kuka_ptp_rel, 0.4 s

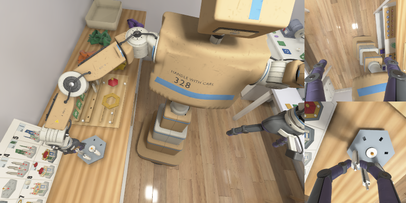R joints 77 43 -120 46 -54 19 -29, 422 -516 105, 1 1 -100, -64 77 0, 12, tips 0 -14 146, 0 15 146. L joints 147 24 -102 110 -83 52 -96, 294 183 533, 0 0 -100, 0 -100 0, 126, tips 0 75 146, 0 -74 147. Torso joints 660. Base. Camera 506 -143 972, -50 -4 -86, -23 97 8

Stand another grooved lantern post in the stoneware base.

R: PTP_REL {A1 0.40, A2 0.27, A3 0.05, A4 0.41, A5 -0.33, A6 -0.14, A7 -0.06}
R: GRIP(28.2)
R: SET_thumb({thumb_x 0.0, thumb_y -22.3, thumb_z 5.9})
R: SET_index({index_x 0.0, index_y 29.4, index_z 9.6})
